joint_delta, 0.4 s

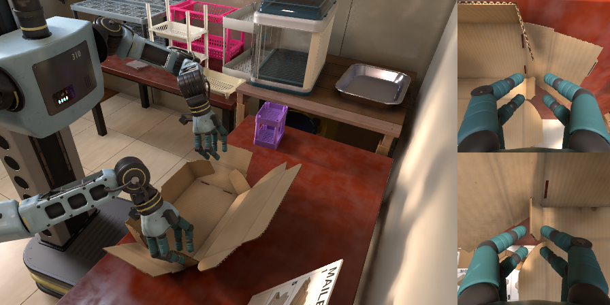R joints 46 50 -55 109 41 -82 -33, 546 -236 699, 46 -7 -88, 15 99 0, 19, tips 19 -18 131, 19 17 131, -19 17 131, -19 -17 132. L joints 57 36 -61 111 50 -94 -37, 501 106 735, 34 -5 -94, 15 99 0, 28, tips 18 22 131, 19 -22 131, -19 -22 131, -19 22 131. Torso joints 502. Base. Camera 796 -640 1352, -25 75 -61, 94 34 2

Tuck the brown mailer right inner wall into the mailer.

R500500500500500500500485t500508500i500492500m500491500r500509500 L500500500500500500500499t500500500i500500500m500500500r500500500 B500500500
